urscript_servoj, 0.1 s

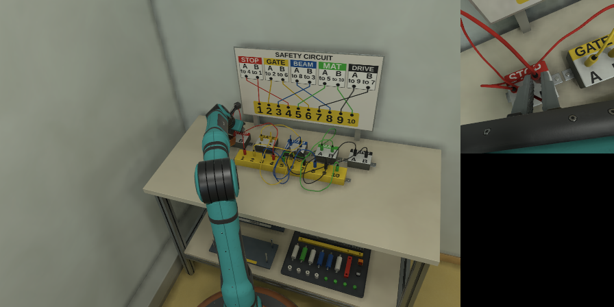R joints -27 7 103 -36 41 -122, 785 270 99, 63 -11 -77, -17 -98 0, 13. Base. Camera -440 -353 1150, 66 38 -66, 39 -91 -14
servoj([-0.4672, 0.1286, 1.8013, -0.6212, 0.7186, -2.1259])
rq_move(226)
set_base([0.000, 0.000, 0.0000])

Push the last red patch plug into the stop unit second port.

servoj([-0.4665, 0.1387, 1.8248, -0.6443, 0.6912, -2.0959])
rq_move(254)
set_base([0.000, 0.000, 0.0001])
